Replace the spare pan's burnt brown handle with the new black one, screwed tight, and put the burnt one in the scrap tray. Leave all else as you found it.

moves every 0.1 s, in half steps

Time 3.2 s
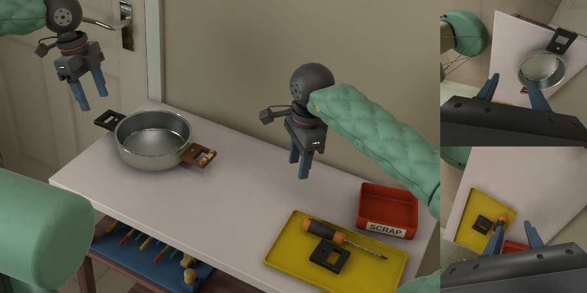C538 R555708490500600500475500597044e614656380 L440693530527595485550500587060e306638490

R542530468500536500500 L587476499514562477500
R542528468500536500500 L587474499514562475500
R540528467500536500500 L584476500516560476500
R539528466500536500500 L583476502517558474500
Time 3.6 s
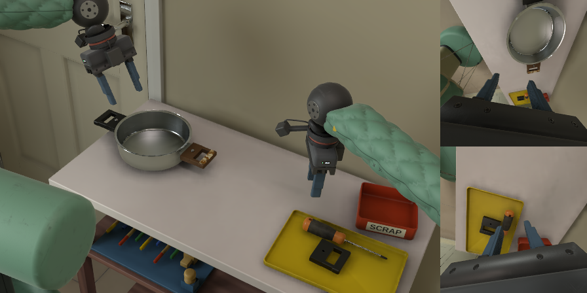C538 R564715483500600500503500600044e618660370 L459689530536591481581480554060e317636498

R543530466500538500500 L586476501520560473500
R540528467500536500500e511512466 L584476500521558473500
R539528466500536500500 L587476499522558471500
R535524470500532500500 L585476499522558471500
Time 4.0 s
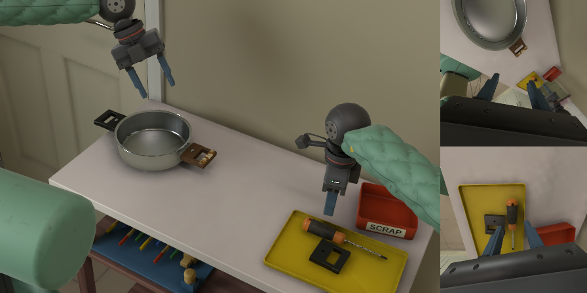C538 R573722477500600500530500595044e621662361 L477684531544586476590457511060e330637506

R532520475500526500500 L582476502524556472500
R526516479501522498500 L577476502524552472500
R518514483501518498500 L571478500521546473500
R510508489500512500500 L553484499518534478500
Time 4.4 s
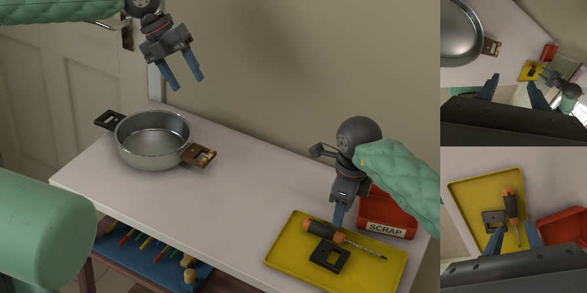C538 R578726473500600500544500590044e623665355 L494680531551582472576442471060e342640514

R507502492500508500500 L534488499513522485500
L517492499507512492500
R499498497
R498498499
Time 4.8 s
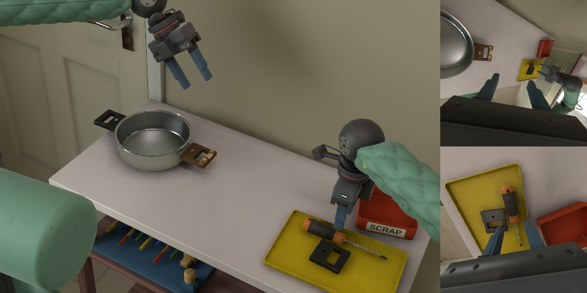C538 R579726472500600500546500589044e623666354 L497679531553580472571440463060e345641516

hold
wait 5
R499494497 L497494497
hold
hold
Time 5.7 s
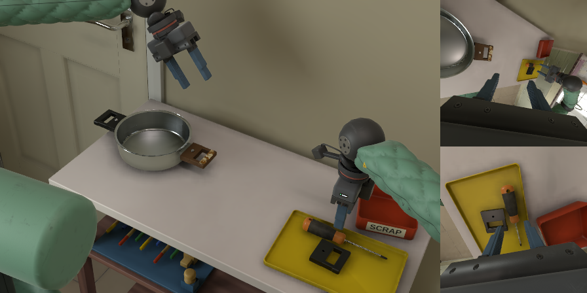C538 R579726472500600500546500589044e623666354 L497679531553580472571440463060e345641515

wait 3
Re499496510 L499498497e511504510
Re501490511 Le511498510
R496498499e501488511 Le510492509
Re502488513 Le509488511
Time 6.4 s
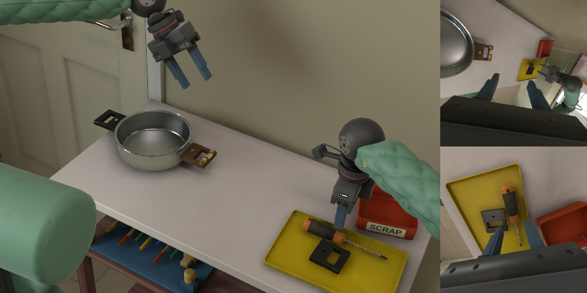C538 R579726472500600500546500589044e623663354 L497679531553580472571440463060e345640516

Re502484513 Le511484512
R501498498e502480513 L498498499e511480512
Re502480513 Le511480512
Re502480513 Le511478512
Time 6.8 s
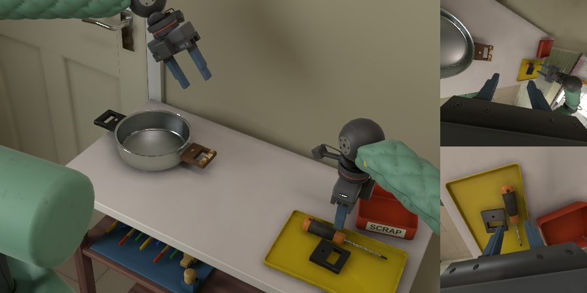C538 R579726472500600500546500589044e624659354 L497679531553580472571440463060e344635517

Re501478515 Le511478512
Re501478515 Le511478512
R498496499e501480515 Le511480512
Re501484515 Le513484511
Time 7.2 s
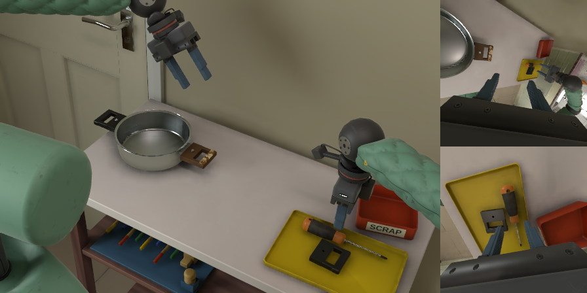C538 R579726472500600500546500589044e624653355 L497679531553580472571440463060e344629518

Re500486513 Le513488511
Re500490513 L499496497e512490508
Re500492513 L499494497e512492508
R499496497
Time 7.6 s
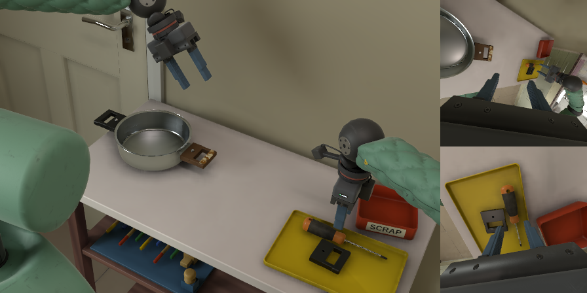C538 R579726472500600500546500589044e624650356 L497679531553580472571440463060e344626519

hold
hold
R500508500502502501487
R500524500
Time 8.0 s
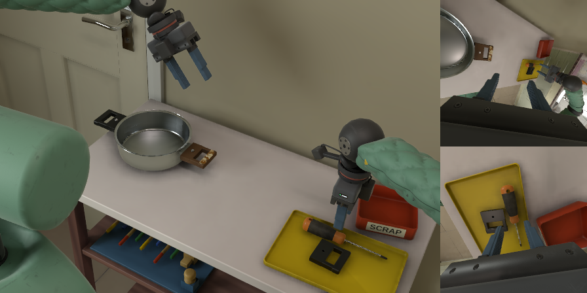C538 R579726472500600500547500589044e625650356 L497679531553580472571440463060e344626519

R502536501
R502542501
R502546501
R500542500e500518519
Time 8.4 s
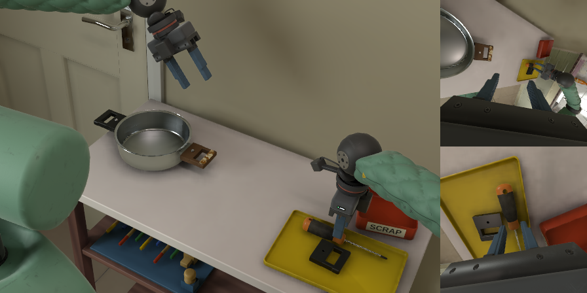C538 R579736472500600500547500588031e625655357 L497679531553580472571440463060e344626519

R498532499e497510522
R499522497e499512515
Re498510514
hold
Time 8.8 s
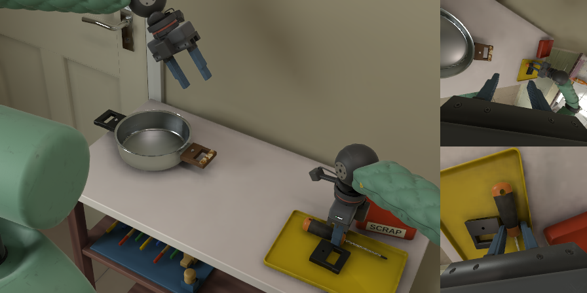C538 R579742472500600500547500588031e625656358 L497679531553580472571440463060e344626519

R498498499
hold
R499498497
hold
hold
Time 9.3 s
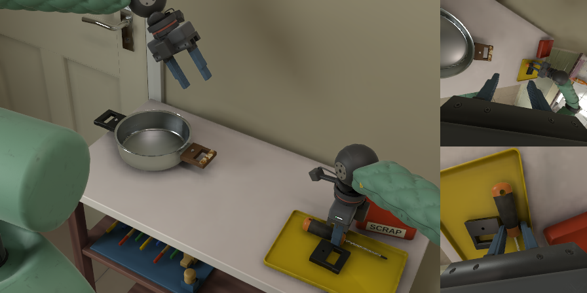C538 R579742472500600501547500588031e625656358 L497679531553580472571440463060e344626519

hold
R498496499500500500469
hold
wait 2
R501488498 Le513498506
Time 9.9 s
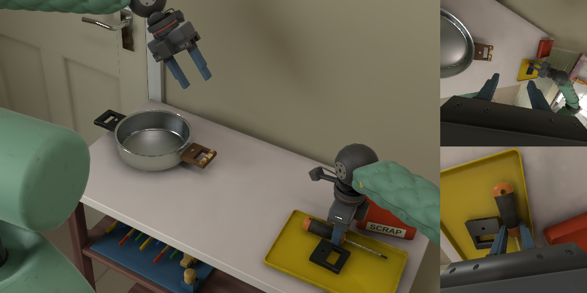C538 R579742473500600500547500588025e625656358 L497679531553580472571440463060e344626519

R501474498 Le511492504
R495448503501500503500 Le516486501
R485420508501500504500 Le517484499
R467408523505500510500
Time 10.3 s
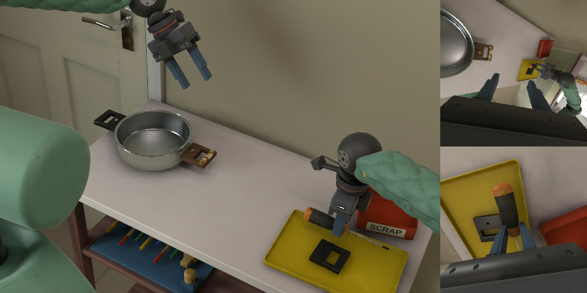C538 R578732473498600501547500588025e625652357 L497679531553580472571440463060e344622518

R442418542509500518500 L496498499
R425442555511500523500
R413460564515500526500
R406470568515500530500e488516561 L500498500
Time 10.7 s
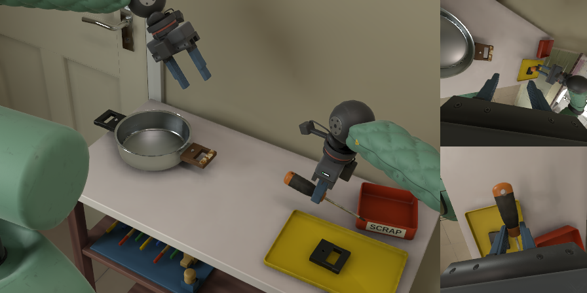C538 R563719485483598509547500588025e623651364 L497679531553580472571440463060e345622518

R406470568517500531500e489520559
R408470567518500529500e489526558
R407470566516500528500e485526565 L497498495
R406470568515500530500e482532566 L499500497500502500500
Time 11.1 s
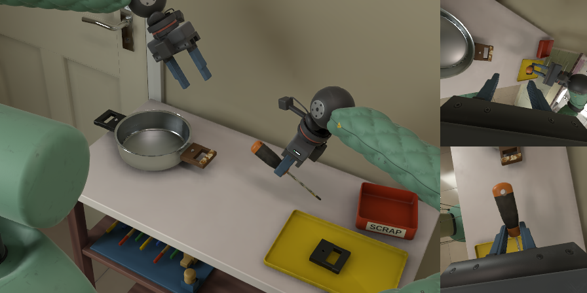C538 R543713500462590520547501588025e621654376 L497679531553580472571440463060e344622518

R408468567517500531500e484540562
R408468567517502531500e481542563
R408468567517502531500e479544565
R412472562516500528500e477550564
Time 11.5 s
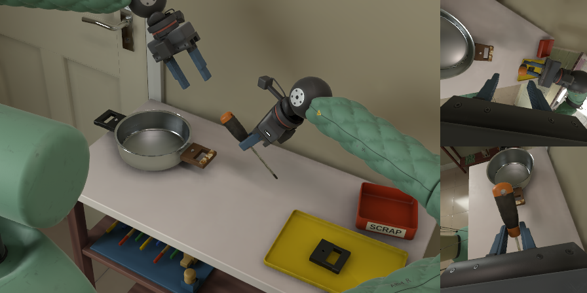C538 R526707513445579529548501588025e617661389 L497679532553580471571440462060e345622518

R425472553515500524500e477544556 L499496497
R442478542513500519500e477536549
R464484526508500513500 Le515506505
R481486513
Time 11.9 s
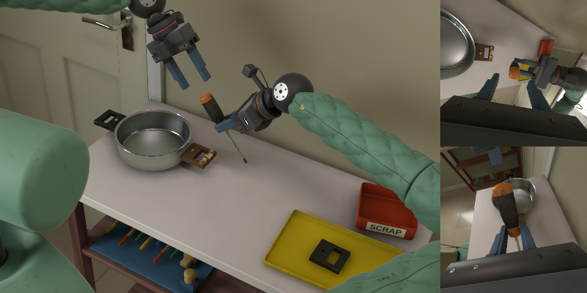C538 R511702525433565535547501588025e613666397 L497680532553580471571440462060e345623518

R493492502
hold
hold
hold
hold
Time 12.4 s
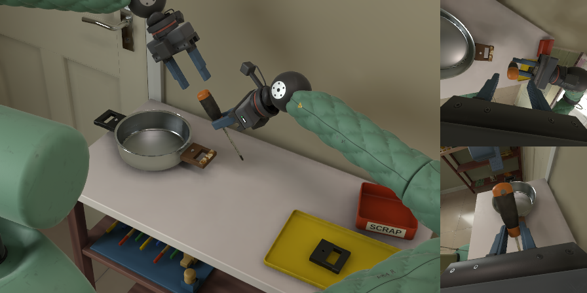C538 R510702526433565536547500588025e613666398 L497679532553580471571440462060e345622518

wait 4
R503498497 L504496495
R504498495
hold
hold
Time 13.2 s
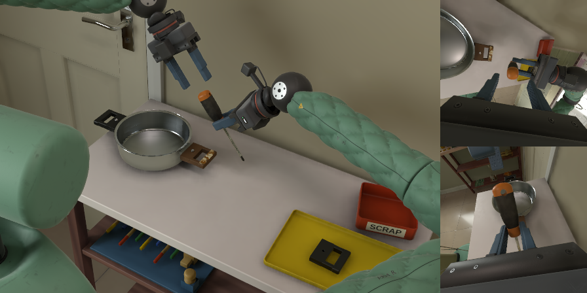C538 R510702525433565536547500588025e613666397 L497679531553580471571440462060e345621518

hold
L506508494
L516522490
L530540487501500498500
L538552481
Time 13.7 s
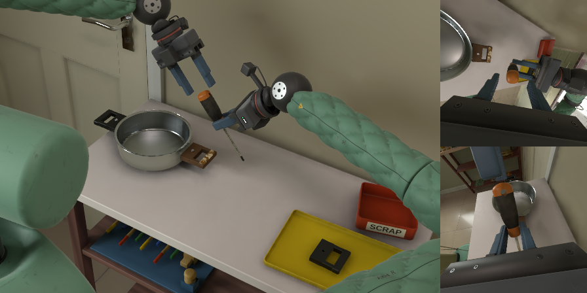C538 R510702525433565536547500588025e613666397 L500684530553580471570440462060e348622519

L539556479
L536550480
L525536483
L515520488
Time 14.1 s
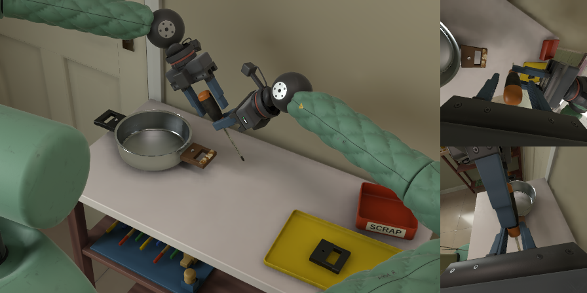C538 R510702525433565536547501588025e613666398 L508696527553580471570440462060e355625522

hold
L501500496
hold
hold
L501496498500500500460
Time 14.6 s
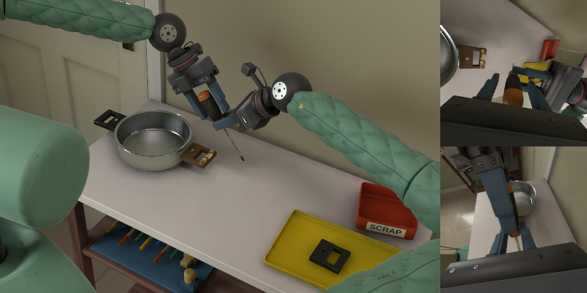C538 R510702525433565536547500588025e613666397 L508697526553580472570439462060e356625523

L501496496500500500460
L501496496500500500460
L499498497500500500466
hold
L501496496
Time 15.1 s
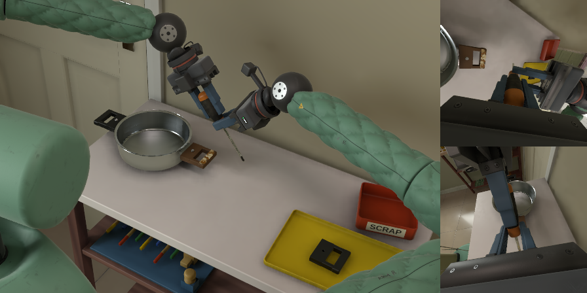C538 R510702525433565536547501588025e613666397 L508697526553580471570439462028e356625523

L501496496
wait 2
R499498497502500501540
R499498497502500501540
R499496497500500500540 L501496496500500500500
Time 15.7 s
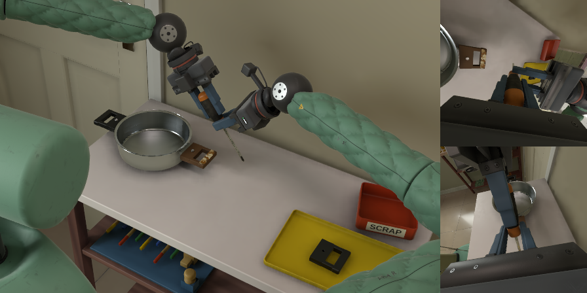C538 R510702525432564536547500588036e613666397 L508697526553580472570440462028e357625523

R501496498500500500540 L501496498
R501498498500500500536
hold
hold
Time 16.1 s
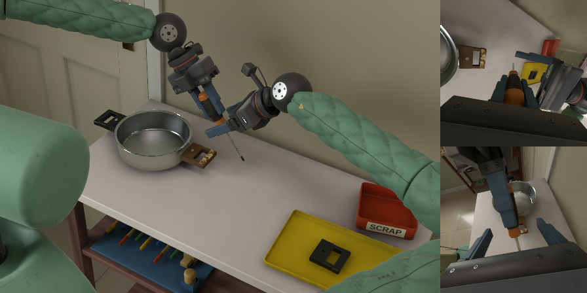C538 R510702525432564536547501588093e613666397 L509697526553580472570440462028e357625523

hold
R504492495 L498496499503502503500
R511486491 L496494501508504509500
R516498489501502498500 L492488504516508520500
R517524487497502495500 L485482508527512532500
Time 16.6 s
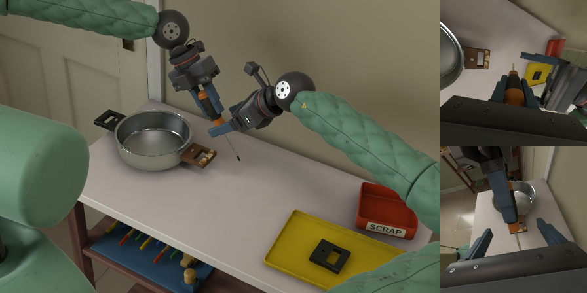C538 R512702524433565536548500588093e614666395 L507696527546585475573447456028e360620522

R509554490496502492500 L482480511532516542500
R496576499495504490500 L480478515533518547500
R489576503494504492500 L480482515529518545500
R489566503496502492500 L479488514525518540500e571486500
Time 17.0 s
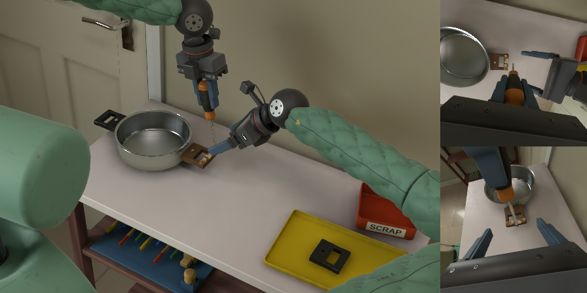C538 R512716524438570535549501587093e613669398 L503693530515599492577484439028e374603516

R491548503498502493500 L484498510519514532500e548528520
R491530503 L490510505510506516500e530538523
R494514500499500497500 L496512501e518524515
Le514516509
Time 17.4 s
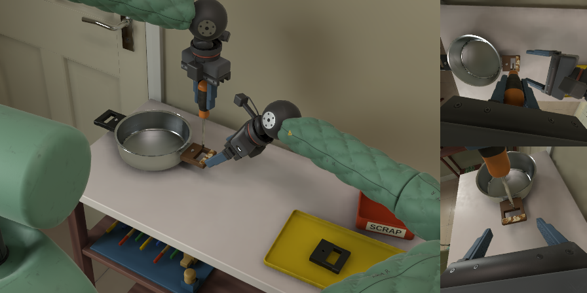C538 R511724525440572534550500587093e612670400 L501694532500600500574500433028e379607518

hold
hold
hold
hold
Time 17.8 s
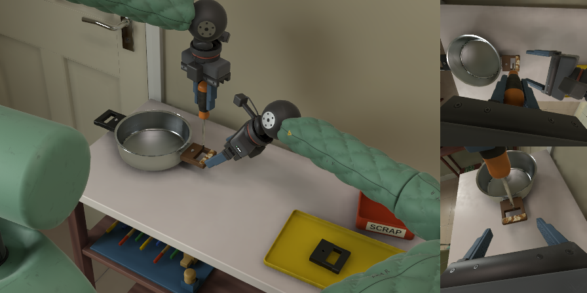C538 R511724524440573534550500587093e612670400 L501694532501600500574500433028e379607518

hold
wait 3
L498496499
R498496499
hold
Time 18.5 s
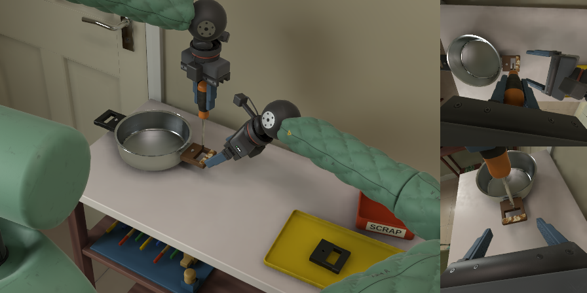C538 R511724525440573534550500587093e612670400 L501694532501600500574500433028e378607518

hold
R499498497
hold
R496504501 L494496500
R487514506 L487496502
R477526511 L478496503499500502500
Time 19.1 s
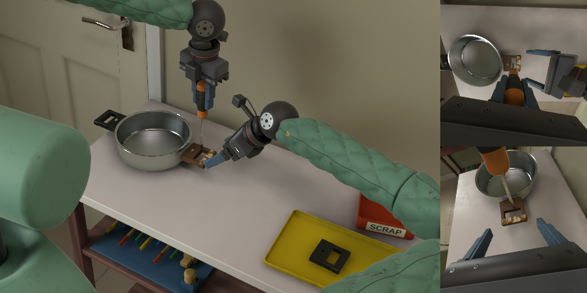C538 R509726525440573534550500587093e611671402 L500694532501600500574500433028e377607518

R469538517501500498500 L470498507
R467540518 L473500506
R475526513 L482504503
R486512504 L494504498
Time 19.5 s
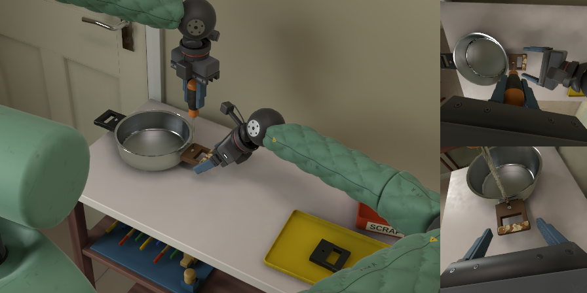C538 R503734529441573534550500587093e607674408 L495695534500600500574500433028e373608518

hold
hold
L501496498
hold
